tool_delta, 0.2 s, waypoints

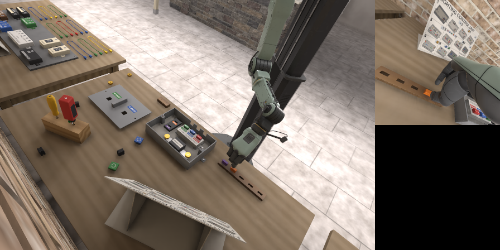R 353 758 546, -5 100 -3, -77 -6 -63, 11, tips 19 35 148, 21 77 150, 8 52 90, -13 48 80. Base. Camera 835, 12 71 70, 99 -17 0

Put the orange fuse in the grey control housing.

R500499514500500500499t500500501i500500500m500500500r500500500 B500500500
